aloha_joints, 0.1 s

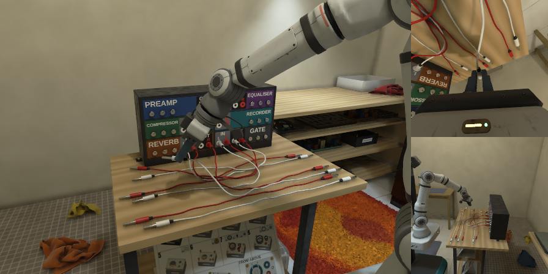R joints -38 7 114 25 30 -44, 478 368 128, 25 48 -84, -89 46 0, 11. Torso joints 300. Base. Camera -156 487 422, 90 -27 -35, -29 -96 -1
[-0.661, 0.130, 1.983, 0.439, 0.526, -0.762, 0.10, 0.300, 0.000, 0.000, 0.000]

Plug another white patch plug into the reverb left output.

[-0.582, 0.109, 2.000, 0.269, 0.477, -0.457, 0.00, 0.300, 0.000, 0.000, 0.000]
